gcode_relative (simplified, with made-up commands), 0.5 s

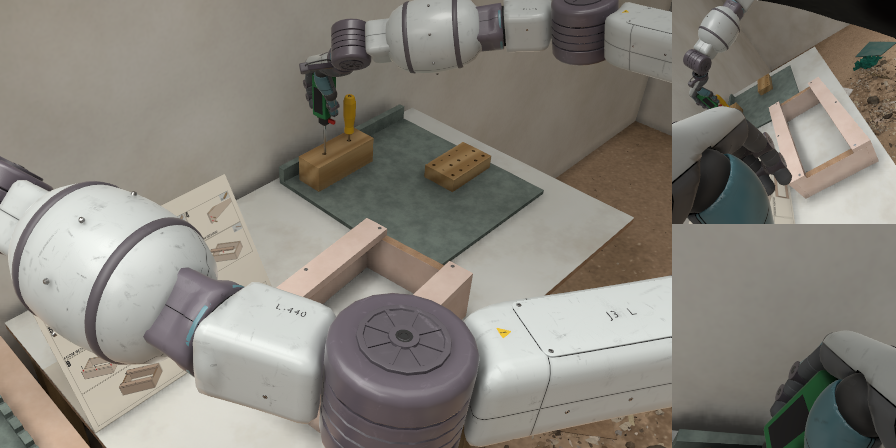R 994 -341 217, 8 -6 -100, 77 -63 10, 30, tips -2 32 149, 33 77 153, 11 89 155. L 749 474 406, 0 0 -100, 8 100 0, 51, tips 21 -22 153, 30 -93 155, 6 -93 155. Base. Camera 189 902 1078, 40 -66 -63, -85 -52 0

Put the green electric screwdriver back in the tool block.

T1 G91 G1 X0.6 Y-0.6 Z-46.2 A0.0 B0.0 C0.0 S15.3
T2 G91 G1 X0.0 Y0.0 Z0.0 A0.0 B0.0 C0.0 S51.0
